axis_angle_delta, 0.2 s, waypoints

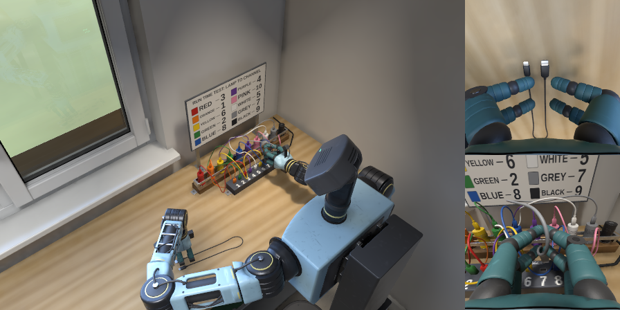R 583 -274 119, 99 -2 -11, -2 -100 -3, 0, tips 19 -4 131, 19 6 132, -19 8 131, -19 -8 132. L 440 280 41, 0 0 -100, 96 -29 0, 20, tips 19 18 109, 19 -18 109, -19 -18 109, -19 18 110. Base. Camera -267 610 1294, 55 -45 -70, -64 -77 -2

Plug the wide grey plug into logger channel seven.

right position: 0.2 -0.3 -0.2; rotation: 0.87 0.48 -0.10 8.6; gripper: 0.0; thumb: 0.0 1.3 -0.6; index: 0.0 -2.1 -1.1; middle: 0.0 -1.8 -0.9; ring: 0.0 1.8 -0.9
left position: 0.0 0.0 0.0; thumb: 0.0 0.0 0.0; index: 0.0 0.0 0.0; middle: 0.0 -0.1 0.0; ring: 0.0 -0.1 0.0
base: 0.0 0.0 0.0
